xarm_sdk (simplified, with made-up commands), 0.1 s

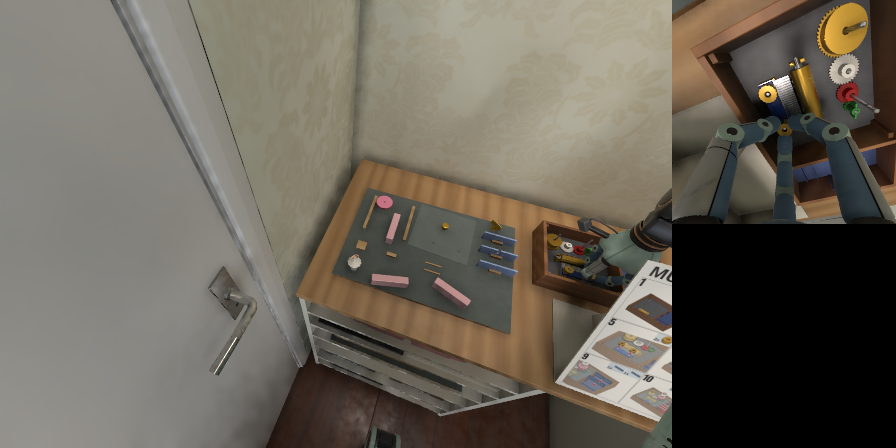R 539 -203 56, 0 0 -100, 62 -78 0, 13, tips 0 -13 146, 13 6 147, -12 8 146. Base. Camera 40 236 698, 54 20 -82, 36 -93 0
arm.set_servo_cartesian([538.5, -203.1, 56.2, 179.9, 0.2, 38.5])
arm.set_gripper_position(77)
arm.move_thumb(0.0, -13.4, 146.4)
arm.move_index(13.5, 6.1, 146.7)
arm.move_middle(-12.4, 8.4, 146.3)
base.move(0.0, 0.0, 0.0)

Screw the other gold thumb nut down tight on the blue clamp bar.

arm.set_servo_cartesian([538.7, -203.7, 56.2, 179.9, 0.2, 16.0])
arm.set_gripper_position(0)
arm.move_thumb(0.0, -5.9, 143.1)
arm.move_index(0.8, 0.5, 140.1)
arm.move_middle(-2.5, 1.7, 140.6)
base.move(0.1, 0.1, 0.0)
